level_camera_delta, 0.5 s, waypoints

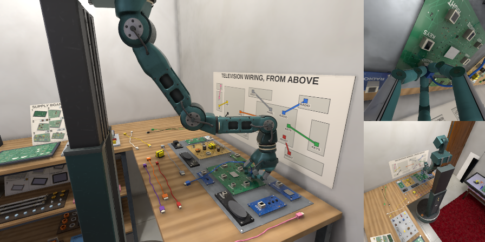R 281 459 705, -15 89 44, -31 -46 83, 8, tips 0 -3 151, 15 8 151, -15 8 151. Base. Camera 1294, -1 28 96, 100 5 0

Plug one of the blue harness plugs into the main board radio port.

R503489498500500498526t500481501i511507501m491505501 B500500500
